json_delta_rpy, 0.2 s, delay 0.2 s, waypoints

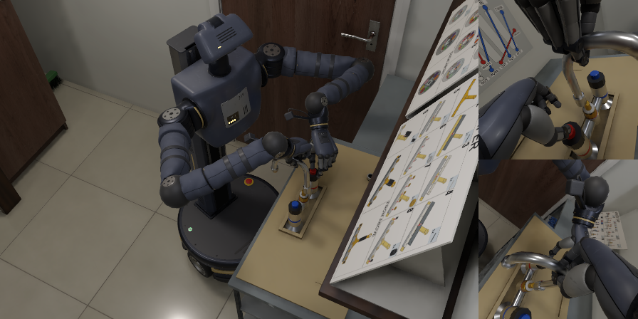R 451 -51 243, 15 5 -99, -27 96 1, 0, tips 14 44 121, 17 51 124, 6 45 62, -10 43 56, -22 42 51. L 474 22 162, 10 -29 -95, -89 40 -21, 20, tips 15 -22 124, 15 -71 126, 6 -44 74, -10 -40 66, -21 -39 59. Base. Camera 1144 -833 1556, -49 40 -77, 69 73 -7

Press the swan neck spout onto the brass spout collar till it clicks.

{"right": {"position": {"x": 5.0, "y": -1.3, "z": -2.5}, "rotation": {"roll": -0.1, "pitch": 0.0, "yaw": 0.3}, "thumb": {"thumb_x": 7.9, "thumb_y": 35.5, "thumb_z": -23.0}, "index": {"index_x": 8.8, "index_y": -38.5, "index_z": -28.4}, "middle": {"middle_x": 0.0, "middle_y": 0.0, "middle_z": -0.1}, "ring": {"ring_x": -0.1, "ring_y": 0.3, "ring_z": -0.3}, "little": {"little_x": 0.4, "little_y": 0.0, "little_z": 0.0}}, "left": {"position": {"x": 3.7, "y": -1.2, "z": -12.0}, "rotation": {"roll": -0.4, "pitch": -0.2, "yaw": 0.2}, "grip": 0.22, "thumb": {"thumb_x": -2.4, "thumb_y": 0.1, "thumb_z": 0.4}, "index": {"index_x": -0.3, "index_y": 1.3, "index_z": -1.0}, "middle": {"middle_x": 0.2, "middle_y": 0.0, "middle_z": 0.1}, "ring": {"ring_x": -0.1, "ring_y": 0.1, "ring_z": 0.0}, "little": {"little_x": 0.2, "little_y": 0.1, "little_z": -1.8}}, "base": {"forward": 0.8, "left": 0.0, "turn_left": 0.0}}
